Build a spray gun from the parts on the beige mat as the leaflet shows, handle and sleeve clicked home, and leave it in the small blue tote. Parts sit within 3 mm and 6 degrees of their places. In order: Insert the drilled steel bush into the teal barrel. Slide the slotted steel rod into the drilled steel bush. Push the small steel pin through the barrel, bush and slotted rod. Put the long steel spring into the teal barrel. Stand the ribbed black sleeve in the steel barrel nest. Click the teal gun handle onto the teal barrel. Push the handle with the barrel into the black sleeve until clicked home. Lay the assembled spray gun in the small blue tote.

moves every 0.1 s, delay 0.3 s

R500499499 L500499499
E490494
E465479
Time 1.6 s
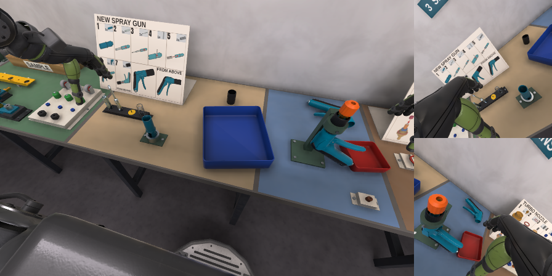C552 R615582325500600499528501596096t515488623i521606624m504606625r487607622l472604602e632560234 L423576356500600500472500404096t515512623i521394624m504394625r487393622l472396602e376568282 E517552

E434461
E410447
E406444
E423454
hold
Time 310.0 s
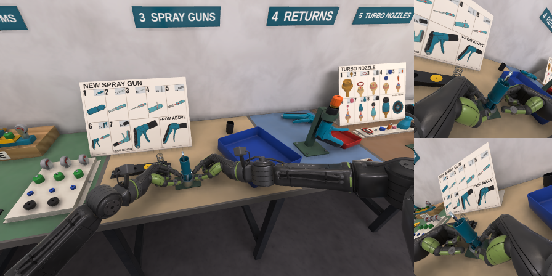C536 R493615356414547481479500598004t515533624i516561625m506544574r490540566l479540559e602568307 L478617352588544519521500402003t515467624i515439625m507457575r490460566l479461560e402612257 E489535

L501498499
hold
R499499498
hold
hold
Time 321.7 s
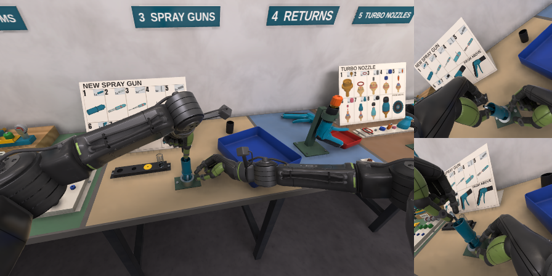C536 R494616355414547482479500598004t515533624i516560625m506544574r490540566l479540559e603569306 L484594359500600500534500406000t515464625i516442626m507457575r490460566l479461560e427559298 E489535

Lt501495498i501506498m500500498r500500499l500500499
Lt501493497i501508497m500500497r500500497l501500497
Lt501492497i501507497m500500497
Lt500490497i501508497m500500497r500500497l501499497
Lt501490497m500500497r500500497l500500497
Lm500500497r500500497l500500498
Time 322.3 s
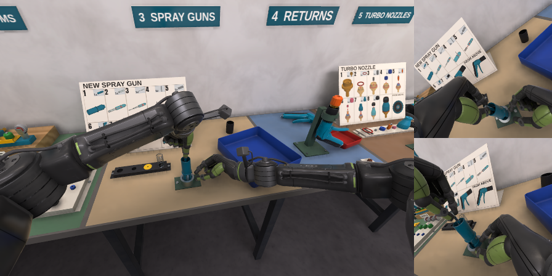C536 R494616355414547482479500598004t515533624i516560625m506544574r490540566l479540559e603569306 L484594359500600500534500406000t515462625i516445626m507456572r490460564l479461558e427559298 E489535

Li501509498m500500497r500500497l500500498
hold
L499499499500502500500m500500497r500499498l500499498
L500499499500505500500
L500499499500508500500
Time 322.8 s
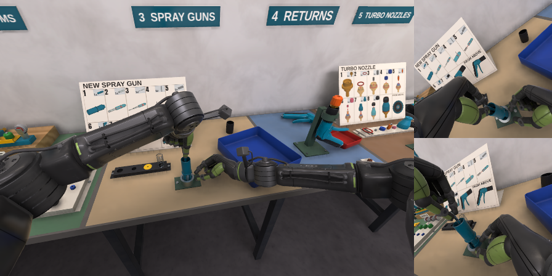C536 R494616355414547481479500598004t515533624i516560625m506544574r490540566l479540559e603569306 L484594359500600500534500406000t515461624i516444626m507456568r490460560l479461554e427559298 E489535

L500499499500510500500t501491498m500499498r499499499l500499499
L499499499500511500500
L499499499500512499500
L499500499500512499500
L500500499500512500500
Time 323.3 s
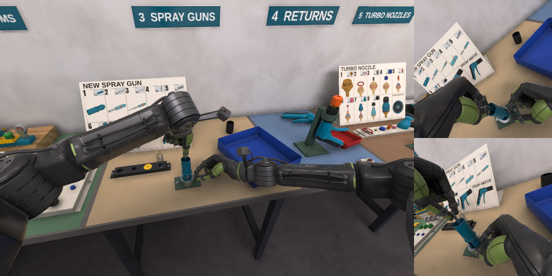C536 R494616355414547482479500598004t515533624i516560625m506544574r490540566l479540559e603569306 L485594359500600500522500402000t515462625i516445626m507456565r490458558l478459552e424560297 E489535

L500499499500512500500
L500500498500511500500
L499500498500510500500
L499499499500509500500
L499499499500506500500
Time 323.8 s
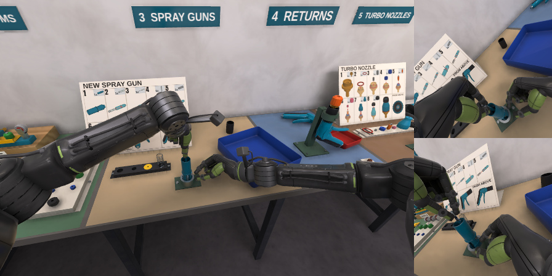C536 R494616355414547481479500598004t515533624i516560625m506544574r490540566l479540559e603569306 L485593359500600500500500400000t515462625i516445626m507455564r490458558l478459552e420562296 E489535

L499500499500503500500t500492497i501508497
Lt500494498i501506498m500500502l500500501
Lm500501503r500500501l501501502
Lr500500502
hold
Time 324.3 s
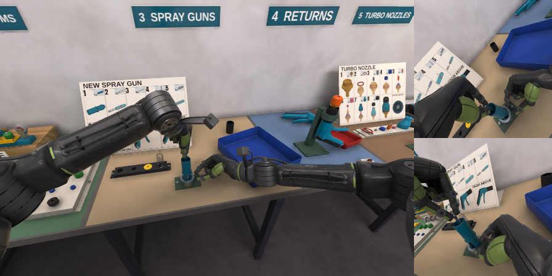C536 R494616355414547481479500598004t515533624i516560625m506544574r490540566l479540559e603569306 L485594359500600500488500401000t516462625i516445626m507455564r490458558l478459552e419562295 E489535

hold
L500499499
hold
L499498499500501500500
L499498499500503500500
L499498499500506500500
L499498499500508500500e495498498
L499498499500509499500
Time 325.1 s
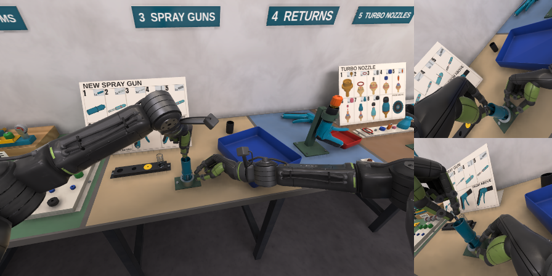C536 R494616355414547482479500598004t515533624i516560625m506544574r490540566l479540559e603569306 L485593359500600500487500401000t515462625i516444626m507456567r490458560l479460554e418562295 E489535

L499498499501507499500
L500499499500505500500
L500499499500503500500
hold
hold
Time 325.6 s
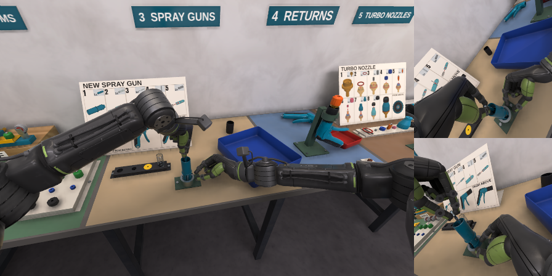C536 R494615355414547481479500598004t515533624i516560625m506544574r490540566l479540559e603568306 L485593359500600500474500403000t515462625i516444626m507456567r490458560l479460554e416562294 E489535

L499498498500499500500
L499498498500497500500
L499499499500494500500
L500499499500492500500
R499499498 L500498499501492500500
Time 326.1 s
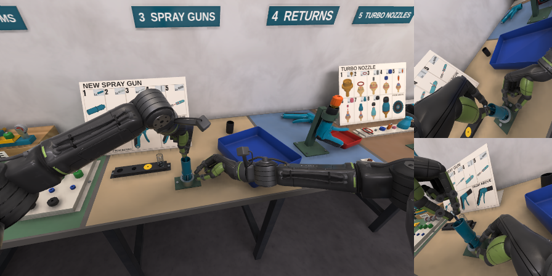C536 R494615355414547482479500598004t515533624i516560625m506544574r490540566l479540559e603568306 L485593359500600500474500404000t515462625i516444626m507456567r490458560l479460554e416562294 E489535

R498500498 L499498499501492500500
R497500498 L499499499500494500500
R496500498 L499499498500496500500
R497500498
R498500498 L499499499
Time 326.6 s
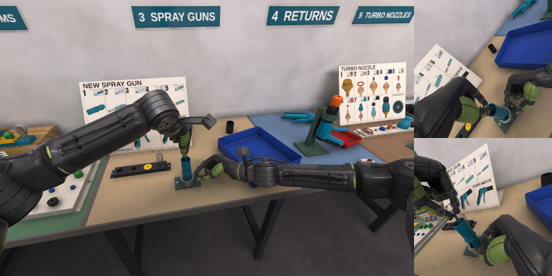C536 R494616355414547481479500598004t515533624i516560625m506544574r490540566l479540559e603569306 L485593359500600500487500401000t515462625i516444626m507456567r490458560l479460554e418561295 E489535

R498499499
R498499499
R498499499
R498499498
R498499498
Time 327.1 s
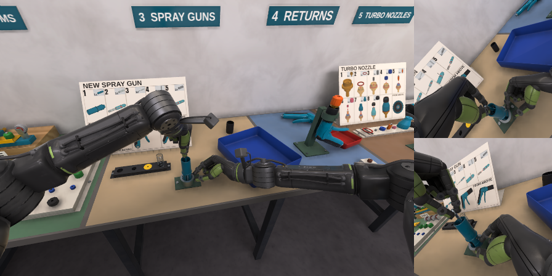C536 R493616355414547482479500598004t515533624i515560625m506544574r490540566l479540559e603570306 L485593359500600500490500401000t515462625i516444626m507456567r490458560l479460554e419561295 E489535

R498499498i500501500
R498498499
R498498499
hold
hold
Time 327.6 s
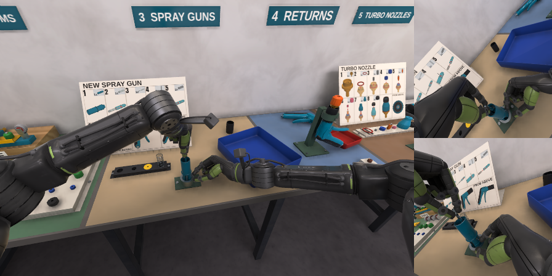C536 R492616355414547482479500598004t515533624i516561625m506544574r490540566l479540559e602570307 L485593359500600500489500401000t515462625i516444626m507456567r490458560l479460554e418561295 E489535

hold
hold
hold
R498499498
hold
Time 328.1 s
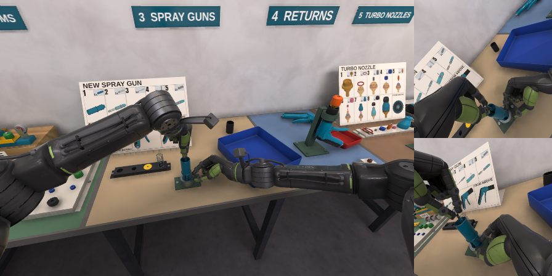C536 R492616355414547482479500598004t515533624i515561625m506544574r490540566l479540559e602570307 L485593359500600500489500401000t515462625i516444626m507456567r490458560l479460554e418561295 E489535

hold
hold
R500499499i500499500
hold
R502499499
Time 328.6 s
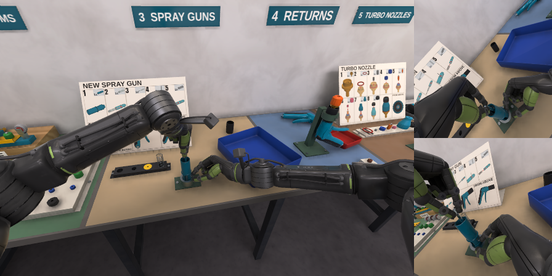C536 R492616355414547482479500598004t515533624i515561625m506544574r490540566l479540559e602570307 L485593359500600500489500401000t515462625i516444626m507456567r490458560l479460554e418561295 E489535

R503499500
R503499499
R503498498 L500498498
R502498497 L499498497
hold
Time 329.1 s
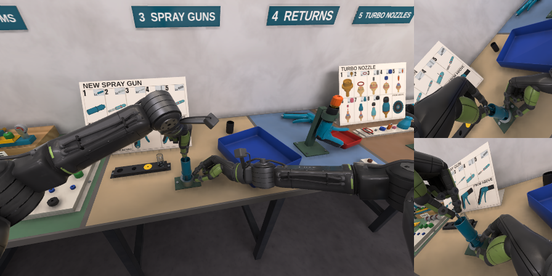C536 R493616355414547482479500598004t515533624i516560625m506544574r490540566l479540559e603570306 L485593359500600500490500401000t515462625i516444626m507456567r490458560l479460554e419561295 E489535

R500499498 L499499498
L499500499
hold
hold
hold
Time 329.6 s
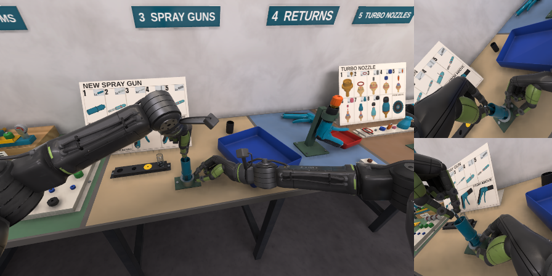C536 R494616354414547481479500598004t515533624i516560625m506544574r490540566l479540559e604569306 L485593358500600500489500401000t515462625i516444626m507456567r490458560l479460554e418561295 E489535

hold
hold
Li501507497m500500501l500500501
Li501508497
hold
Li501507498
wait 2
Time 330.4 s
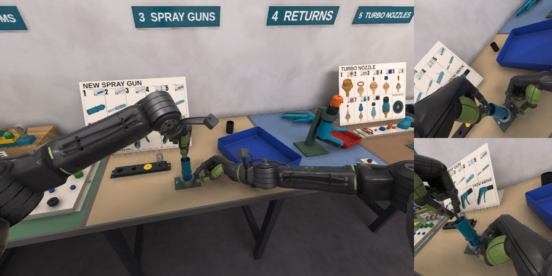C536 R494616354414547482479500598004t515533624i516560625m506544574r490540566l479540559e604569306 L485594358500600500489500401000t515462625i516445626m507456568r490458560l478460555e418562295 E489535

L499499498500498500500
L499499498500496500500
L500499498500493500500
L500499499500490500500
L499499499500488500500
L499499498500487500500
L499499498500487500500
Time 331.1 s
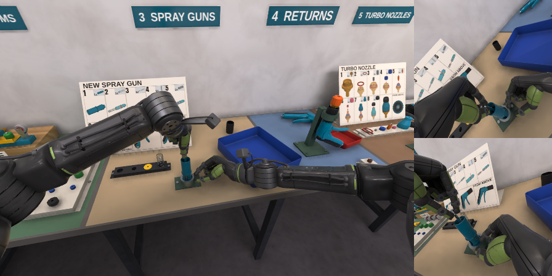C536 R494616354414547482479500598004t515533624i516560625m506544574r490540566l479540559e604569306 L485594358500600500497500400000t515462625i516445626m507456568r490458560l478460555e420561296 E489535

R499499499 L500499499500487500500
L500499499500487500500
L499499498501487500500e509494503
L499499498501488500500
L499498498500489500500
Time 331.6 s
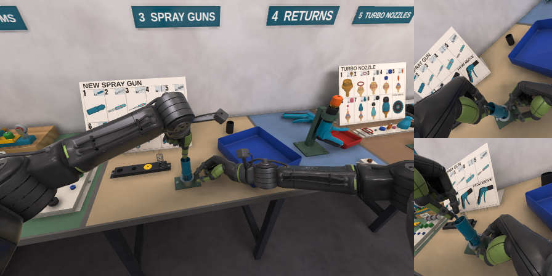C536 R494616354414547482479500598004t515533624i516560625m506544574r490540566l479540559e604569306 L485594358500600500521500402000t514462625i516445626m507456568r490458560l478460555e425560298 E489535

L499499498500492500500
L499499499500495500500
hold
Lt503494498
hold
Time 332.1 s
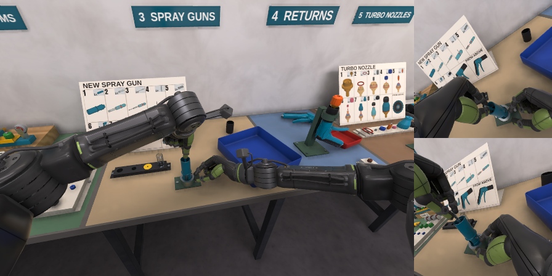C536 R494616354414547482479500598004t515533624i516560625m506544574r490540566l479540559e604569306 L484593358500600500539500408000t514462625i516445626m507456568r490458560l478460555e429559299 E489535

hold
hold
R499499499
R498499499 L499500499
R497499500
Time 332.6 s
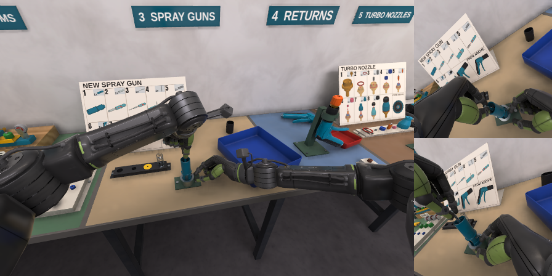C536 R494616354414547482479500598004t515533624i516560625m506544574r490540566l479540559e604569306 L484593358500600500540500409000t515462625i516445626m507456568r490458560l478460555e429559299 E489535

R497499500
R497499499
R497498499
hold
R498499499
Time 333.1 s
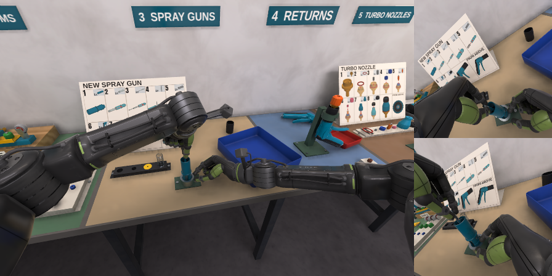C536 R493616354414547482479500598004t515533624i516560625m506544574r490540566l479540559e603570306 L484594358500600500540500408000t515462625i516445626m507456568r490458560l478460555e429559299 E489535

Ri500501500
hold
hold
hold
hold
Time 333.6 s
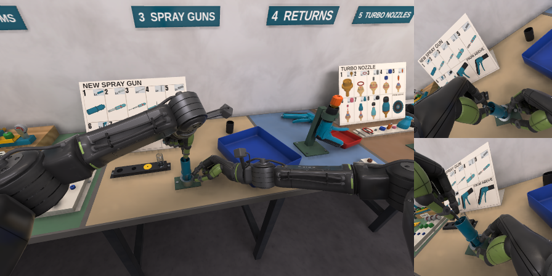C536 R492616354414547482479500598004t515533624i516560625m506544574r490540566l479540559e603570306 L484594358500600500540500408000t516462625i516445626m507456568r490458560l478460555e429559299 E489535

L500500498500502500500
Ri500502500 L500499499500505500500
L499499499500506500500
L498499499500507500500t499495499m500500499l501500499
Ri499501501 L499499499500508499500t499494498i501505498r500500499
L499498499500507499500t499493498i501506498m500499498r500500498l500499498
Lt500493498i501507498m500499498r500499498
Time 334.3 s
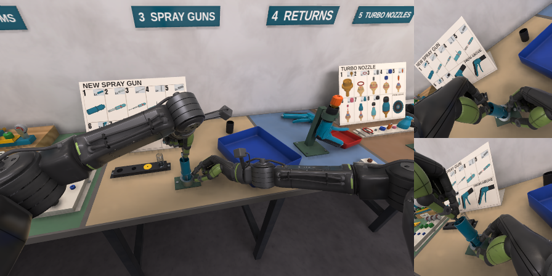C536 R492616354414547482479500598004t515533624i516561625m506544574r490540566l479540559e602570306 L484594358500600500532500405000t516460624i517448625m507456568r490458560l478460555e427559298 E489535

Lt500492497i501508497m500500497r500499498l500499498
Lt501491497m500500498
Lt500494498i501506498m499500500l501500500
Lt500501499i500498499m500502503r500502503l500501501
Ri500499499 Lt500508500i499492500m500501507r500503505l501502506
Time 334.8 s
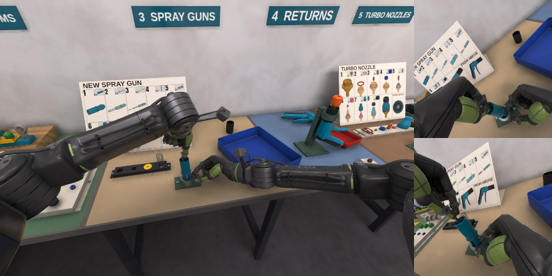C536 R492616354414547482479500598004t515533624i515562626m506544574r490540566l479540559e603570306 L484594358500600500527500404000t516459624i517448625m507456564r490457557l478459552e425560298 E489535

Lt500509500i499491500m500500505r500502507l500501504
Lm500500503
Lm500500502r500499503l500500502
Lm500500502r500500502
Lm500500502
Lm500500502r500500501l500500501
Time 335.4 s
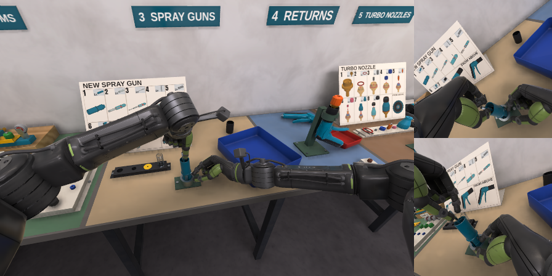C536 R492616354414547482479500598004t515533624i516560625m506544574r490540566l479540559e603570306 L484594358500600500527500404004t515467624i516439625m507457571r490460564l478460556e425560298 E489535

Ll500500501
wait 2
L498499499500499500500
L497499498500497500500
L495498498500494500500
L495498498501493500500
L495498498501494500500
L496499498500496500500
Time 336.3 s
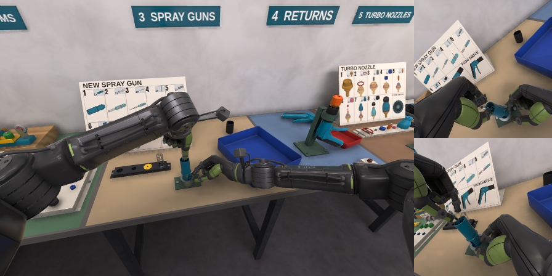C536 R492616354414547482479500598004t515533624i516560625m506544574r490540566l479540559e603570306 L484594358500600499530499404005t516468624i516438625m507457574r490460566l478460559e425560298 E489535

hold
hold
hold
hold
L500499498
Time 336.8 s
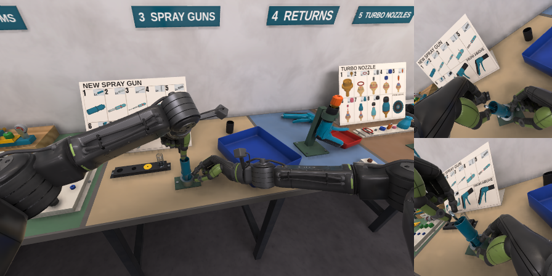C536 R492616354414547482479500598004t515533624i516560625m506544574r490540566l479540559e603570306 L482593357500600500537500407005t516468624i516438625m507457574r490460566l478460559e426560298 E489535

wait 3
Lt499497500i500504500
hold
Lt500497500i501504500
Lt500497500i500504500
Li500504500
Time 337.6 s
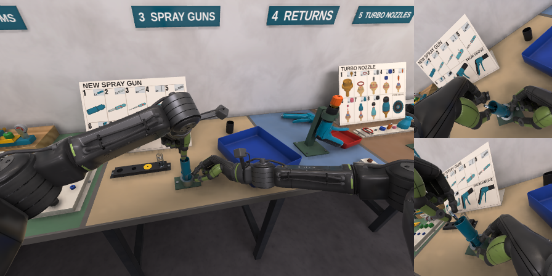C536 R492616354414547482479500598004t515533624i516560625m506544574r490540566l479540559e603570306 L482593357500600500537500407003t515467624i516440625m507457574r490460566l478460559e426560298 E489535

Lt500497500i500504500
Lt500499500
Lt501497499i501504498r500500499
Lm500500497r500500497l501500498
Lt501495499i501504499
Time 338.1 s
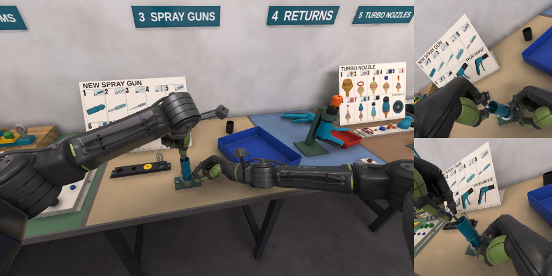C536 R492616354414547482479500598004t515533624i516560625m506544574r490540566l479540559e603570306 L482593357500600500537500407000t515464624i516445626m507457574r490460566l478460559e426560298 E489535

Lt500495499m500500497r500500497l500500497
L499498499m500500497r500500497
Lr500499498
Ri500501501 Li500504499r500499498
L499499499500501500500i500503499
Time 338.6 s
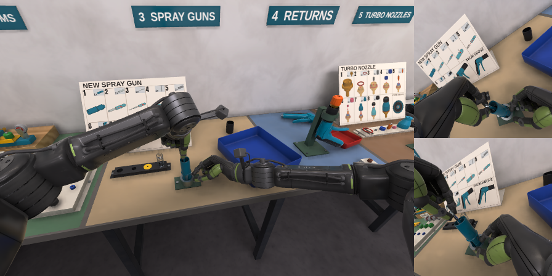C536 R492616354414547482479500598004t515533624i516560625m506544574r490540566l479540559e603570306 L482593357500600500537500407000t515463624i517446626m507457570r490460563l479460556e426560298 E489535

L500499499500502500500l501499499
L500499499500504500500
Ri500502500 L499499499500505500500
L499499499500506500500
L499499499500506500500
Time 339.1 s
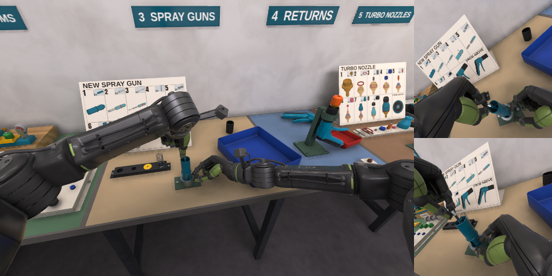C536 R493616354414547482479500598004t515533624i516560626m506544574r490540566l479540559e603570306 L482593357500600500535500406000t515460623i517449625m507457569r490459561l479460555e425560298 E489535

R498499498 L500499499501506500500
L500499499501506500500
R498498499501500500500 L499499499500506500500
L499499499500506500500
Ri499501501 L499499499500506500500
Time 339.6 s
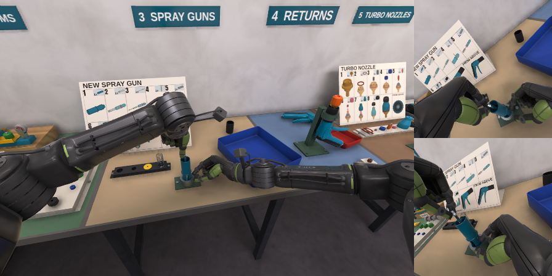C536 R492616354414547482480500598004t515533624i516561625m506544574r490540566l479540559e603570306 L482593357500600500524500403000t515460624i517449625m507457569r490459561l479460555e423560297 E489535

R498499498 L499499499500506499500
L499499499500505499500
L499499499500504500500
L499499499500503500500
Ri500501499
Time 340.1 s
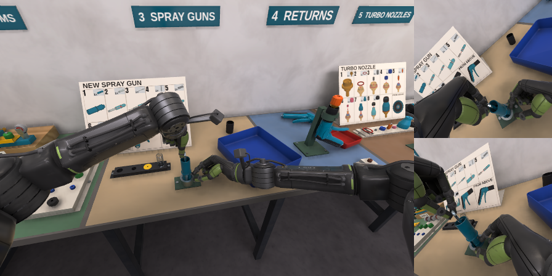C536 R492616354414547482480500598004t515533624i515561626m506544574r490540566l479540559e603570306 L482593357500600500514500401000t515460624i517449625m507457569r490459561l479460555e420561296 E489535

hold
hold
hold
hold
hold
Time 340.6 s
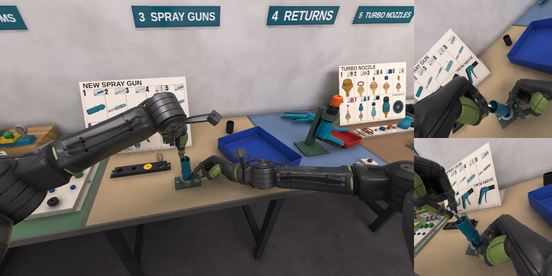C536 R492616354414547482479500598004t515533624i515561625m506544574r490540566l479540559e603570306 L482593358500600500510500401000t515461624i517449625m507457569r490459561l479460555e420561296 E489535

hold
Ri500500501
hold
Li500503499m500500499
Lt500501500i500499500m500499500r500500501l500500501
Lt500510501i499488501m500500503r500500502l500501502
Ri500500499 Lt500519501i498479501m500500506l500501504
Lt500519500i499479500r500500502l500501504
Lt500512500r500500502
